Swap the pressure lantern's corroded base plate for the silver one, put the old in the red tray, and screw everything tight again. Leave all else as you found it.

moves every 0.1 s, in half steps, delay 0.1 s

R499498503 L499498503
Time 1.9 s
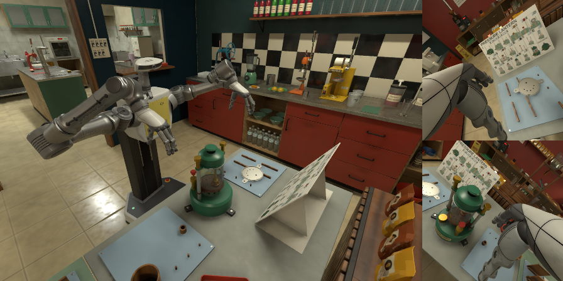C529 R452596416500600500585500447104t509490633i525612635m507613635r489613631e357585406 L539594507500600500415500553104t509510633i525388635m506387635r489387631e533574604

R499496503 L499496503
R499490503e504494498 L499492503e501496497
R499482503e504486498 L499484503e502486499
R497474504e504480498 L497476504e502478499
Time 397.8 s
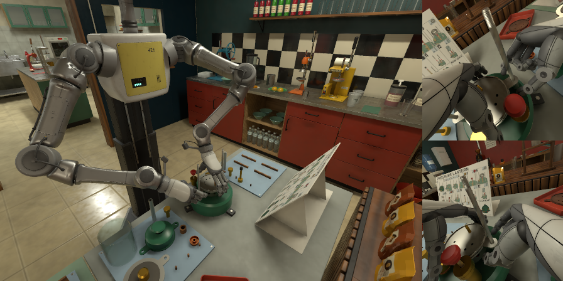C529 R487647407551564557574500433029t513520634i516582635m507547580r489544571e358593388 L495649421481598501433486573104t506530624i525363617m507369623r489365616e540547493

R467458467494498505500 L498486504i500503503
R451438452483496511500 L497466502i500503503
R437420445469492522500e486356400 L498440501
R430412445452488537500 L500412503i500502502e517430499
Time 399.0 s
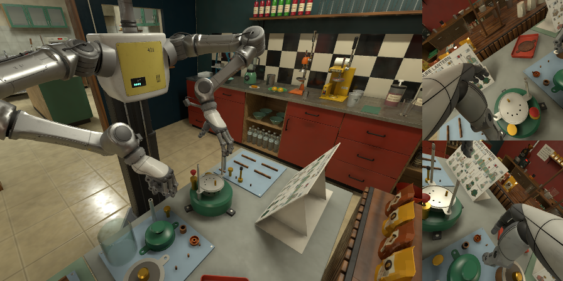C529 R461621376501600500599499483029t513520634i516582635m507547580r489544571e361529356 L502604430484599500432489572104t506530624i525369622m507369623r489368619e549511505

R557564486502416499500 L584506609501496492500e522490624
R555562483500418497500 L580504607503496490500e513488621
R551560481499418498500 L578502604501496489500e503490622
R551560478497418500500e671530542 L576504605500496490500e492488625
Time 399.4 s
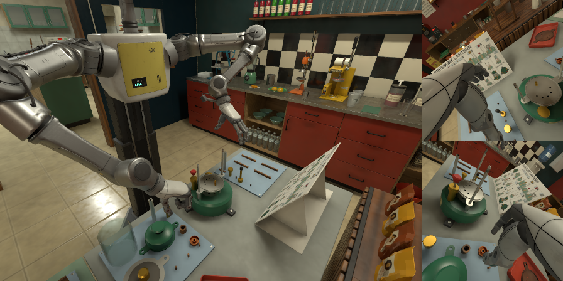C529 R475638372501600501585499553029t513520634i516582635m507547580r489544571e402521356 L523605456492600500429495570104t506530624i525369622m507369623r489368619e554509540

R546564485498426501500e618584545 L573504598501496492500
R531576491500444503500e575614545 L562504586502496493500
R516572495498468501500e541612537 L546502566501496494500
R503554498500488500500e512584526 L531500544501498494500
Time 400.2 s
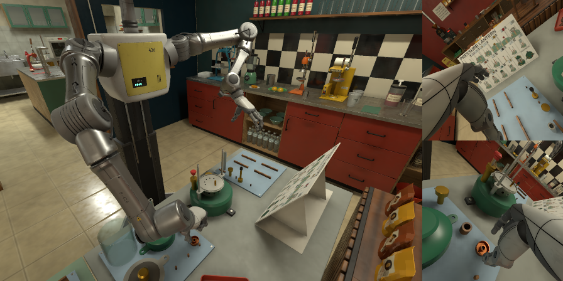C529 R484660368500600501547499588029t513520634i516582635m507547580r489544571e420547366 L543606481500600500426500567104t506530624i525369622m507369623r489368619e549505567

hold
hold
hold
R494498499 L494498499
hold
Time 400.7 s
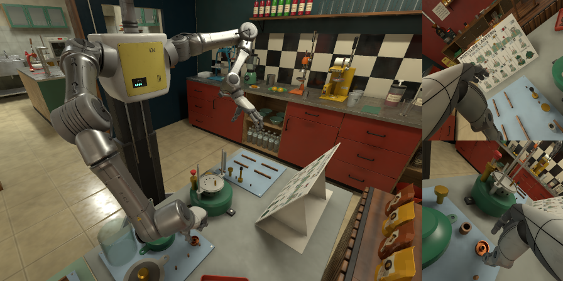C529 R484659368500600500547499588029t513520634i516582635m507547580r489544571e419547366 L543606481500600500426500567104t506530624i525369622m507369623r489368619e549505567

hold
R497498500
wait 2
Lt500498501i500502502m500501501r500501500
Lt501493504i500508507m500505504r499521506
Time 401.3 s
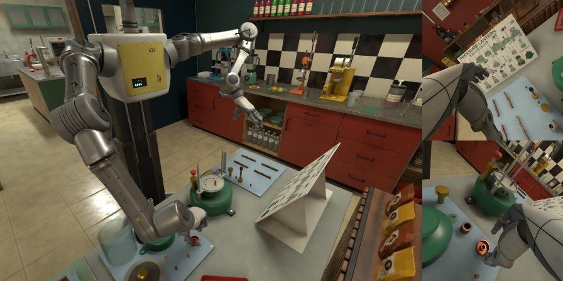C529 R483660368500600501547499588029t513520634i516582635m507547580r489544571e419547366 L542606480500600500426500567104t506530624i525369622m507369623r489368619e549505566

Lt502486507i501512510m500511508r498563497
Lt502483508i501513509m500516511r499579471
Lt502487506i500513507m500514509r501562448
Lr502527456
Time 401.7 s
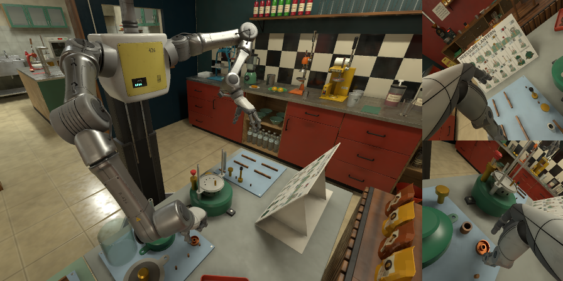C529 R483660368500600501547499588029t513520634i516582635m507547580r489544571e419547366 L542606480500600500426500567104t508515631i526381632m507381633r487442606e549505566

hold
Lm500501500r501501494
L496498498t500498501i500504501m500502500
R497508500 L494508489t501494501i500507501m500505500r500500499
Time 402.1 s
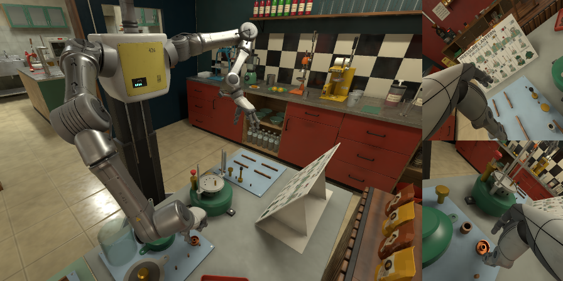C529 R483660368500600501547499588029t513520634i516582635m507547580r489544571e419547366 L542606480500600500426500567104t509510633i525388635m506387636r489457572e549505566

R497522500498500501500e498540514 L493520475t501491501i500510501m500508500
R497528500e495550516 L490536457t502490501i500510500m500510500
R497528500e499548518 L486548443t501493500i500510499m500511499
R497524500 L486554435i500510500m500511500
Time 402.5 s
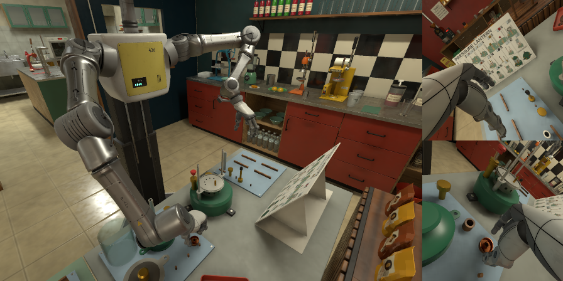C529 R483664367500600500547500588029t513520634i516582635m507547580r489544571e418553368 L541613473500600500426500567085t510500636i525400636m506397636r489456572e552509558

R497520500 L486556433t501498498i501510500m500511500
R498510504 L485556431t501494499i501510500m500511500
L484558437t501491500i500511500m500511500
L487562454t502490500i500511500m500511500e497556437
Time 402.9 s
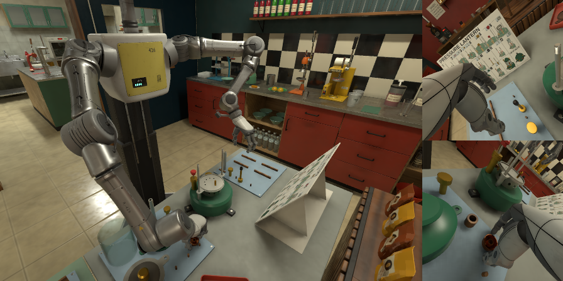C529 R483668367500600500547500588029t513520634i516582635m507547580r489544571e419559370 L538626458500600501426500567066t511494634i526413635m506411635r489456572e555521540

L493566475t502489500i500507500m500511500e494554456
L495552491t502489500i500505500m500505500e494542476
L497534500t502489501i500504500m500505500
L500518503t500501500i500501500m500501500
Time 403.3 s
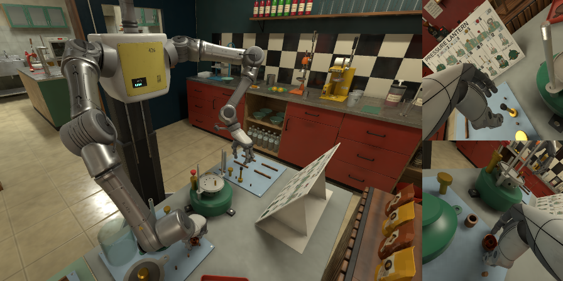C529 R483668367500600500547500588029t513520634i516582635m507547580r489544571e418558370 L537638453500600501426500567043t513481634i526423636m506422635r489456572e554532530

R497498502 Lt500497499i500504499m500505499r500500499
Lt500499500i500501500m500501500r501500500
Lt501495500r501500500
Lt501496500r500500501
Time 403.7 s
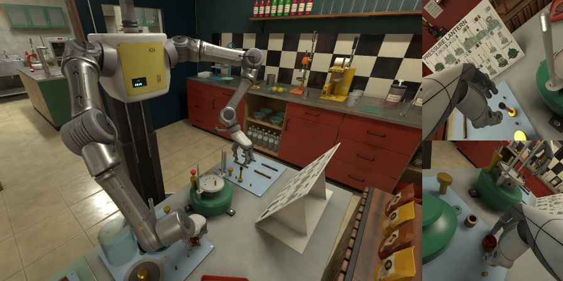C529 R483668367500600500547500588029t513520634i516582635m507547580r489544571e418558370 L537640453500600500426500567036t514478634i526426635m506426635r490456571e554534530

Lt500499500m501500500r499500500
Lt500495499i499503499m500503499r499500499
L500498503t500499501i500499500m501500500r500500499
Lt500497500i500501500m500501500
Lt500500501i500498501m500498501r500500501
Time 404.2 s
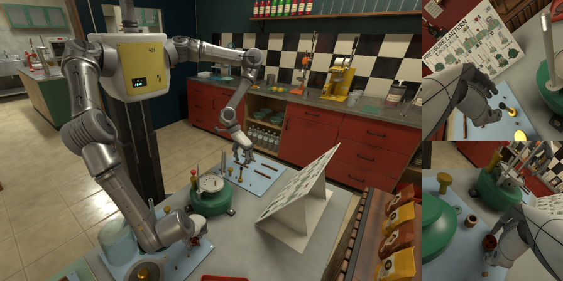C529 R483668367500600500547500588029t513520634i516582635m507547580r489544571e419558370 L537640453500600500426500567031t515474634i525427635m507427635r489456571e554534530

Li500499500m500499500
Li500499500
Rt501503500i500497500 L498506501
Rt501505500i500495500 L500520500500498500500
L500530500
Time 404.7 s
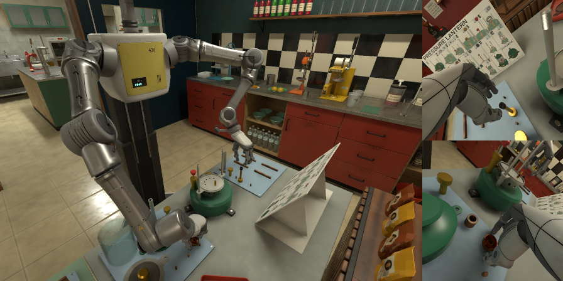C529 R483668367500600500547500588027t514521634i516581635m507547580r489544571e419558370 L537641453500600500426500567033t515474635i525425635m507425635r489456572e553536530

Rt501504500i500496500 L500530500
Rt501504500i500496500 L498528501
Rt501504500i500496500 L496524501e496516488
Rt501504500i500496500 L497518502
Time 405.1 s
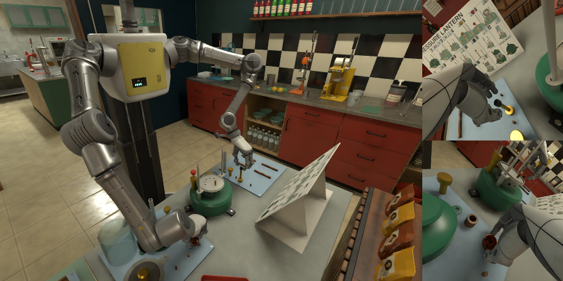C529 R483668367500600500547500588020t514526634i516576635m507547580r489544571e419558370 L538647453500600500426500567033t515474635i526425635m507425635r489456572e553540529

Rt501504500i500495500 L498508501
Rt500502499i500497499
Rt500507498i501492498m500500498r500500498
Rt501512497i502488497m500500496r500500497
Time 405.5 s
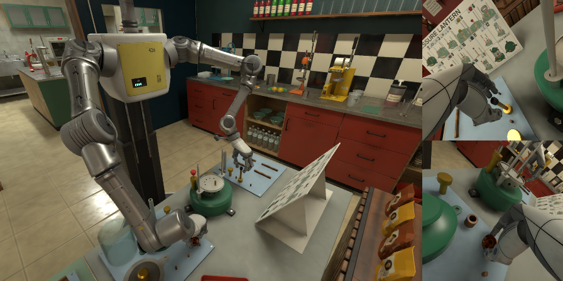C529 R483668367500600500547500588017t515528634i516574636m507547580r489544571e418558370 L538650453500600500426500567033t515474635i525425635m507425635r489456572e552542528

Rt501513497r500500497
Rt501513497i501488497m500500497r500500497
Rt501513497m500500497r500500497
R498488501t501512497m500500497r500500497
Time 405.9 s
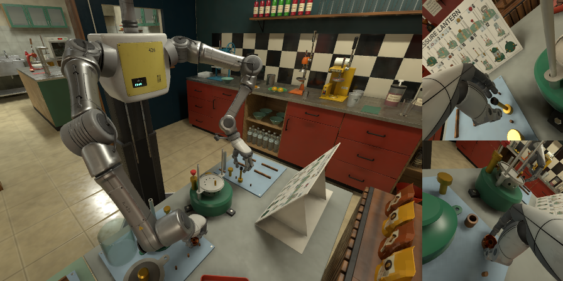C529 R483668367500600500547500588016t515529634i517573635m507548576r490544568e418559370 L538650453500600500426500567033t515474635i525425635m507425635r489456572e552542528

R498468501t501512497m500500497r500500497
R498444504t501512497m500500497r500501497
R500422510t501512497m500500497r500501497
R506410524t501512497m500500497r500501497
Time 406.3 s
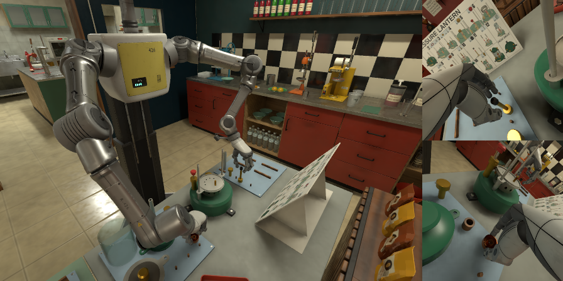C529 R483662367500600500547500588016t515529634i516573635m507548572r490544564e417552367 L538650453500600500426500567033t515474635i525425635m507425635r489456572e552542528

R514412545t501512497m500501497
R521414560t500512497r499501498
R523416563t500512497r499502499
R523416563t500512497
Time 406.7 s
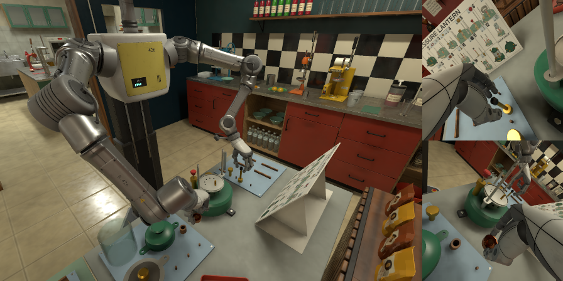C529 R487643376500600499547501588016t515529634i516573635m507548568r489545561e416533361 L537650453500600500426500567033t515474635i525425635m507425635r489456572e552542528

R523418563t500512497
R522420561t500512497
R524420564t500512497i502488497
R525422569t500512497
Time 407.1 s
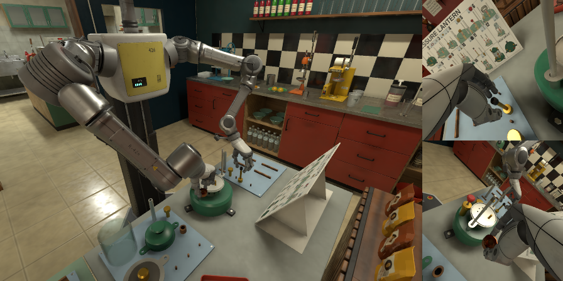C529 R492625389500600499547501588016t515529634i516573635m507549568r489547560e418518362 L538650453500600500426500567033t515474635i525425635m507425635r489456572e552542528

R527424570t500512497
R528426572t500512497
R526430573t500512497
R525448569t500512497
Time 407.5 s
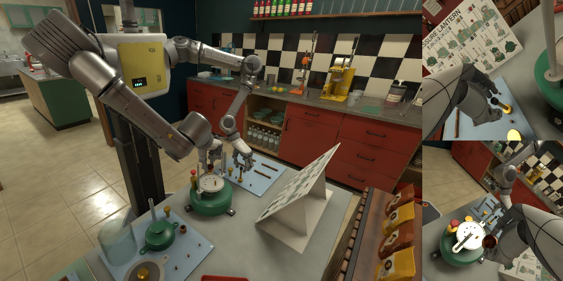C529 R499609404500600499547501588016t515529634i516573635m507549568r489547560e424504365 L538650453500600500426500567033t515474635i525425635m507425635r489456572e552542528

R520484558t500512497
R515526539t500512497
R506562518t500512497
R500578503t500512497
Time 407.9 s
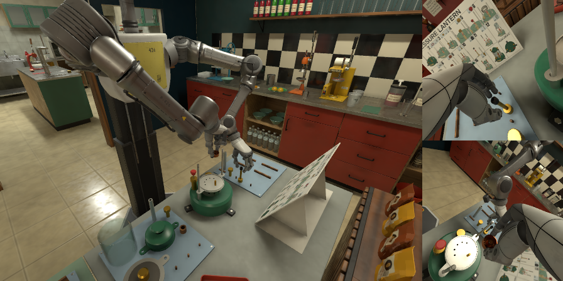C529 R504605417499600499547501588016t515529634i516573635m507549568r489547560e431501370 L538650453500600500426500567033t515474635i525425635m507425635r489456572e552542528

R496582501t500512497
R496570501t500512497
R496552501t500512497
R497530500t500512497
